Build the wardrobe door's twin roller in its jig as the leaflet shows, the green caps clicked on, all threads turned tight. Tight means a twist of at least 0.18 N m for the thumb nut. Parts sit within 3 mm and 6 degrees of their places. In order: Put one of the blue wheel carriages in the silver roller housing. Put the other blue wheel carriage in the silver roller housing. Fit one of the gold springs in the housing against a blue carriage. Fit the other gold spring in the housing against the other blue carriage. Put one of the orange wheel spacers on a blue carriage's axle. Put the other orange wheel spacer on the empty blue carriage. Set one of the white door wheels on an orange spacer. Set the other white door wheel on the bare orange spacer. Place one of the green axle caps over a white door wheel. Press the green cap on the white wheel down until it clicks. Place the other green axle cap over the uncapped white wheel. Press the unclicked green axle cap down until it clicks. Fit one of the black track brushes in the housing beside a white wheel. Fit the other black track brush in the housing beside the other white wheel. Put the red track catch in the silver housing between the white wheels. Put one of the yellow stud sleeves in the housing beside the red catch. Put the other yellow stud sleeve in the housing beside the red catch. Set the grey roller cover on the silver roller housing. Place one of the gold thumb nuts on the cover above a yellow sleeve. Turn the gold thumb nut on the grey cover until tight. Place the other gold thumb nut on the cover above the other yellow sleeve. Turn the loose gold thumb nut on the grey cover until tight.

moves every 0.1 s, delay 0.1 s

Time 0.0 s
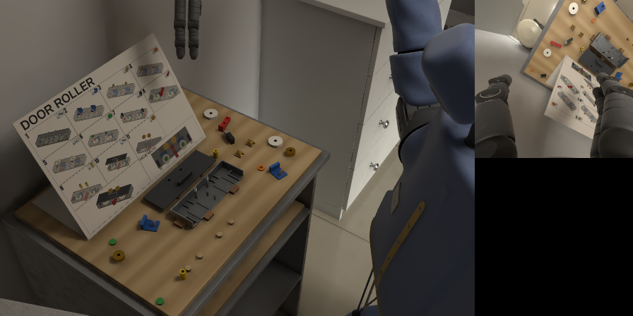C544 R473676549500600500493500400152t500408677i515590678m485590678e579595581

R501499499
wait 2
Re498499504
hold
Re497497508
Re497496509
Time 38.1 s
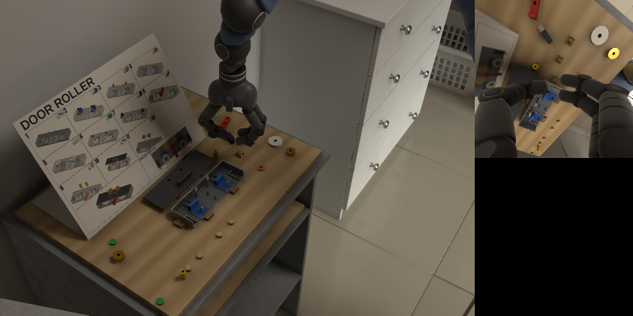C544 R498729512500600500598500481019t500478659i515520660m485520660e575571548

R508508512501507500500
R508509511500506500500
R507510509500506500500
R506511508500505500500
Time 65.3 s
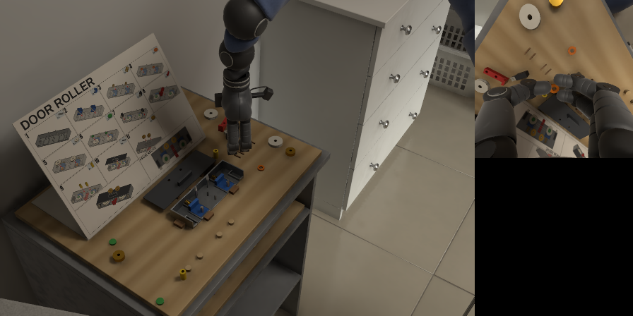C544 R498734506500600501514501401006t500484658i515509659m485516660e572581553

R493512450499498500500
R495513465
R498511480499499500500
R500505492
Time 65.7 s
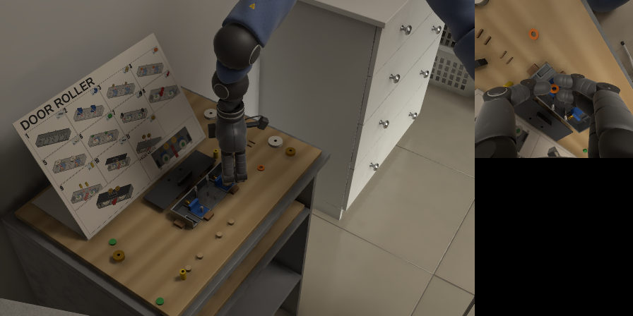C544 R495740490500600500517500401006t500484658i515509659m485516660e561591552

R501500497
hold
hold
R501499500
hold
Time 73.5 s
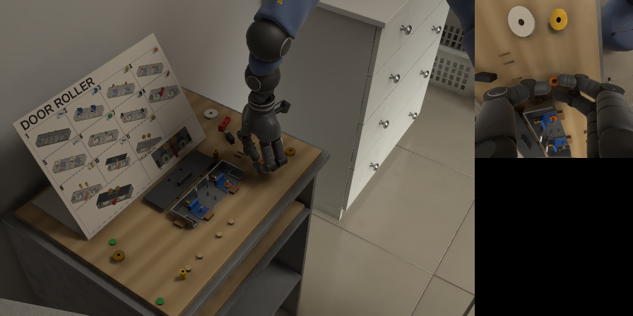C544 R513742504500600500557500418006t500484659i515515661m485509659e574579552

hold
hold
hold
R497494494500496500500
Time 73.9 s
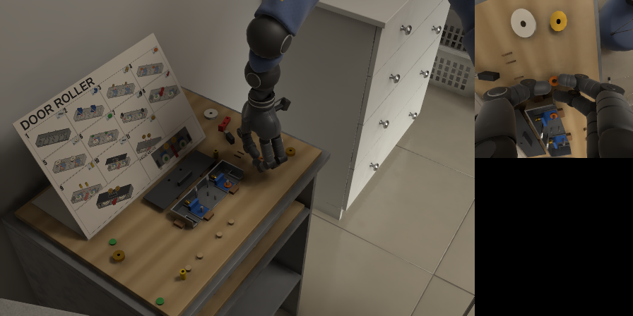C544 R513742505500600500557500418006t500484659i515515661m485508659e575578552

R492489488500491500500
R483486479501482500500
R474486470501474500500e474506489
R468489462500468500500
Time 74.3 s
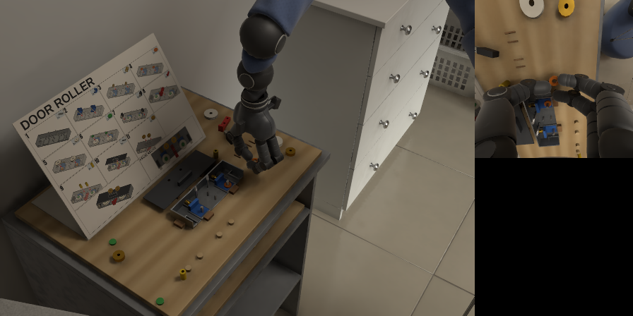C544 R506737496500600501576501435006t500484659i515515661m485508659e568579549

R466494459500465500500
R465498459500465500500
R466501460500466500500
R469505463500469501500i500495498
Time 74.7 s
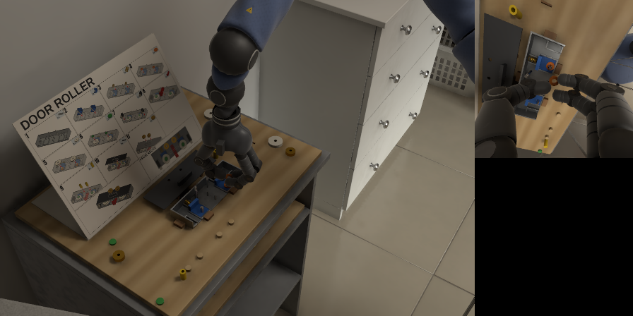C544 R490736479501600501598499481006t500484659i515515661m485508659e552587543

R473509467500472501500e465538494
R479510475500478501500e473541500
R487509483500485501500e481529499
R494505491500492501500
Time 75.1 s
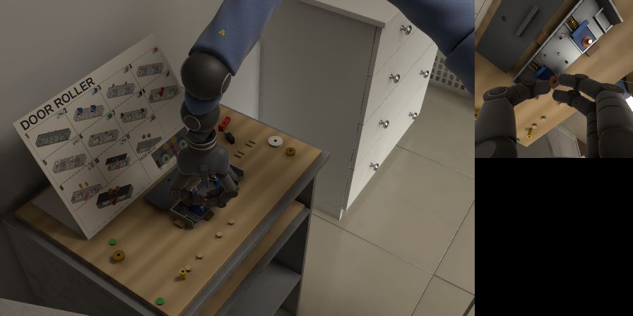C544 R481741468500600502599499514006t500484659i515515661m485508659e540600540

R499501496
hold
hold
R501499501500500501500
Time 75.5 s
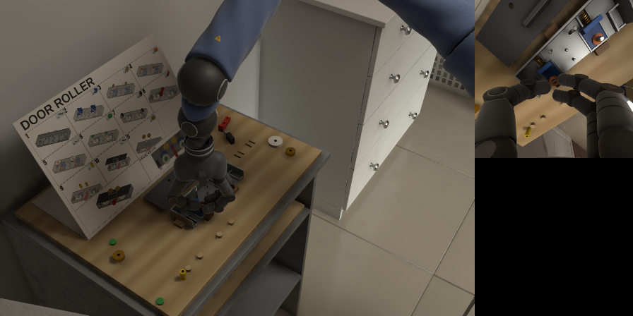C544 R480741467500600502599500517006t500484659i515515661m485508659e539601540

R500500500
R501502500
R501503500
R501503500500500501500
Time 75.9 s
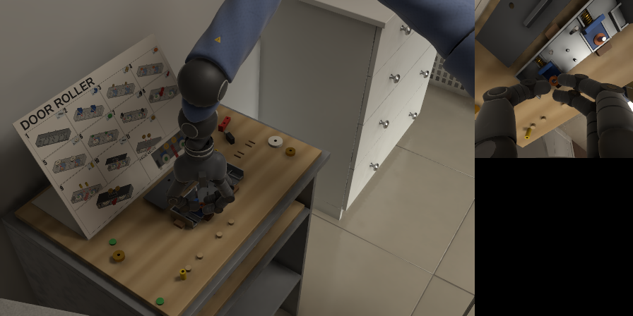C544 R480742467499600502599501517006t500484659i515515661m485508659e538602540

R501503500
R501502500
R501502500
hold
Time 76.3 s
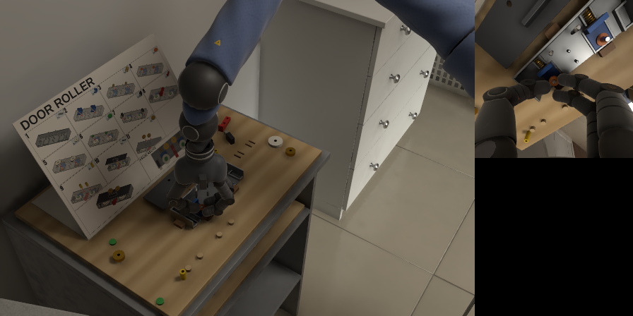C544 R479744467498600502599501517006t500484659i515515661m485508659e538603540

hold
hold
Rt500501500i500497499
Rt500499500i500499500
Rt500498500i500502500m500502500
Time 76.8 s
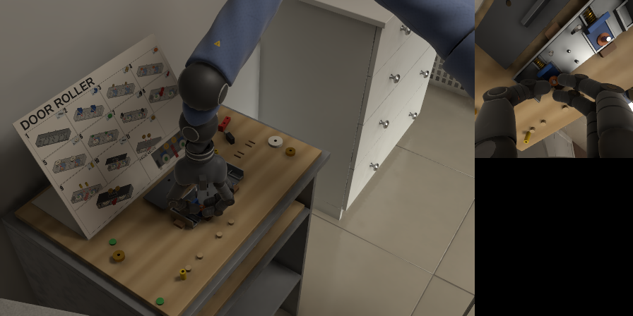C544 R480744467498600502599501517006t500483659i515515661m485508659e538603540

Rt500497500i500504500m500503500
Rm500508501
Ri500502500
Rm500506501
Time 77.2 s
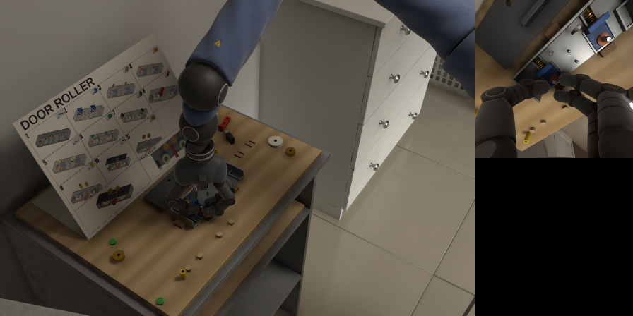C544 R480744467498600502599501517013t500481659i515518661m485513659e538603540

Ri500499499
R502496500
R502493500t500501500
R503488502
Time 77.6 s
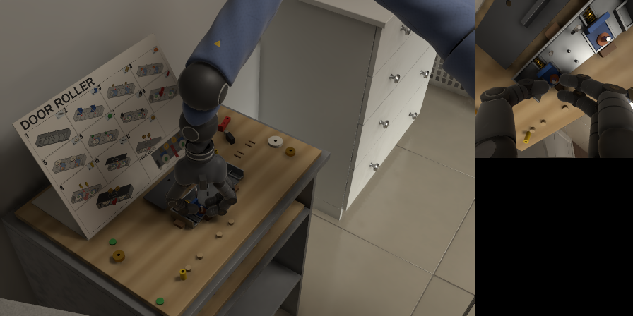C544 R480744467498600502599501517015t500480659i515518660m485517660e538602540

R507481507500499500500
R512479515500498500500e518473502
R519481524500497500500e525466503
R524484531500496500500e531469507
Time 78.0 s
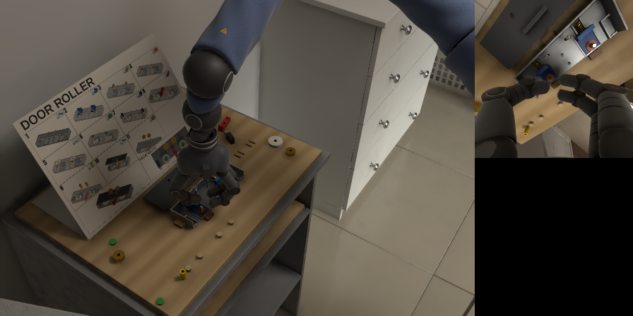C544 R483737472498600502598501519014t500481659i515518660m485517660e546591542

R529488539500495499500e537472511
R533493545500494499500e539473511
R535496547500494499500
R535497547500494500500
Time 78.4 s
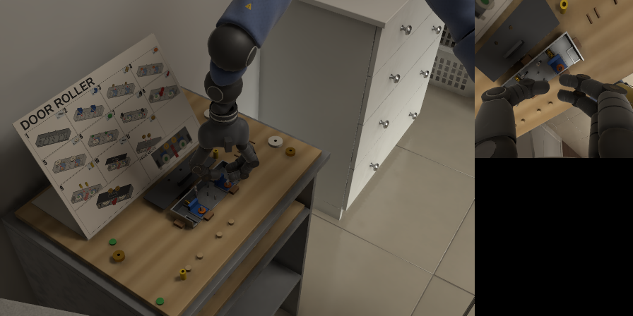C544 R495733489499600501596501526014t500481659i515518660m485517660e564578546

R534499546500494500500
R535501546500495499500
R535503547500495499500
R533506546500494499500
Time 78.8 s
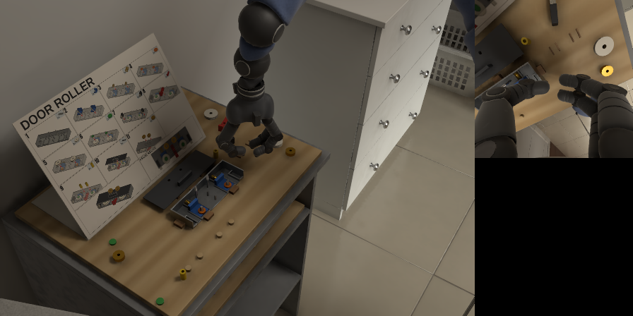C544 R510734509499600500594500534014t500481659i515518660m485517660e581569549

R531510543500494499500
R528513537500495500500
R520513526
R512510515501499500500
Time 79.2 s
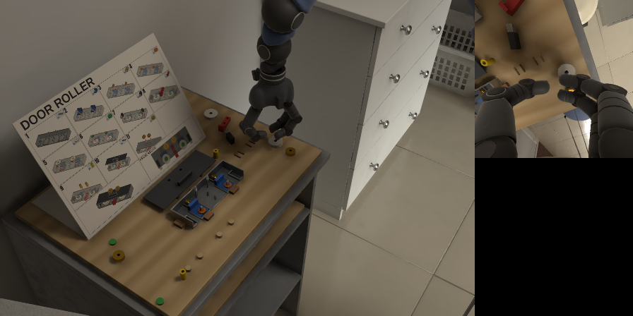C544 R522739527499600500591501541014t500481659i515518660m485517660e589567551

R505505505
R502501501
hold
hold
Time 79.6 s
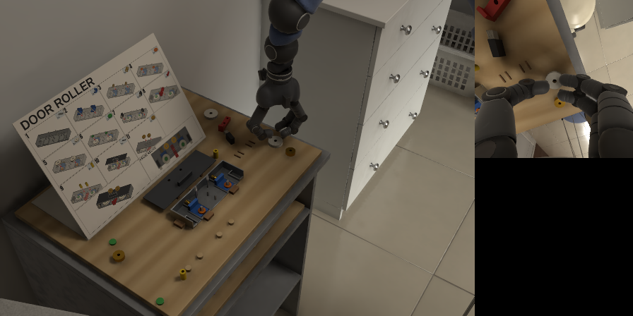C544 R524742529500600500591500542014t500481659i515518660m485518660e589568551

Rt500495500i500505500m500505500
Rt500486501i500513500m500513500
Rt500486501i500513500m500513500
hold
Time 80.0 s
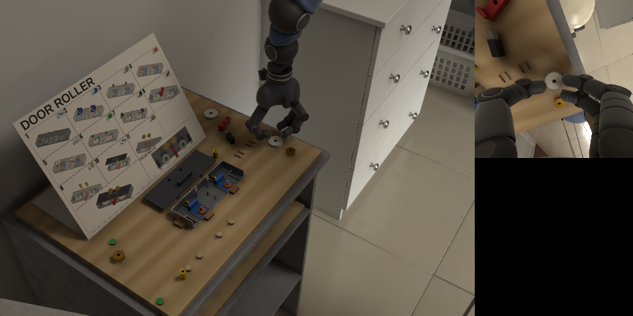C544 R524742529500600500591500542034t500470660i515527660m485527660e589568551

Rt500496500
Rt500499499
R501499499i500501500
R501502499
R501506498
